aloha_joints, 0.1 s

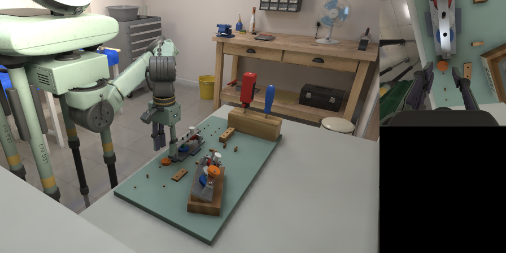R joints -87 112 61 137 -125 -93 -139, 499 48 931, 0 1 -100, 99 -11 0, 43. Torso joints 575. Base. Camera 941 -519 1384, -47 75 -47, 84 54 1
[-1.526, 1.951, 1.066, 2.384, -2.186, -1.615, -2.432, 0.35, 0.575, 0.000, 0.000, 0.000]

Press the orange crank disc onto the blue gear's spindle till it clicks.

[-1.520, 1.933, 1.108, 2.416, -2.149, -1.581, -2.675, 0.35, 0.576, 0.000, 0.000, 0.000]
